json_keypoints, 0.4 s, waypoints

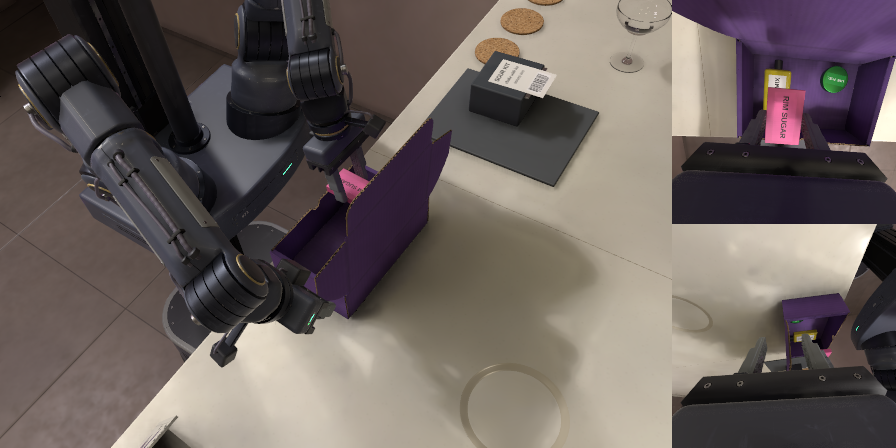R 489 -248 184, -1 53 -85, -100 6 5, 50. L 387 1 118, 21 -2 -98, -6 -100 1, 49. Base. Camera 833 -559 940, -40 46 -79, 82 56 -10
{"right": {"points": [490.3, -311.8, 285.4, 523.5, -250.2, 181.8, 453.7, -246.2, 185.5]}, "left": {"points": [362.7, 3.5, 235.2, 385.3, -33.4, 118.1, 389.6, 35.5, 117.5]}, "base": [0.0, 0.0, 0.000]}

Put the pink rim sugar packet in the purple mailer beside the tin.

{"right": {"points": [490.3, -311.4, 285.5, 523.8, -249.8, 181.9, 453.2, -245.8, 185.7]}, "left": {"points": [357.9, -58.2, 185.2, 382.5, -90.0, 68.3, 384.8, -30.9, 67.7]}, "base": [-0.4, -0.5, 0.000]}
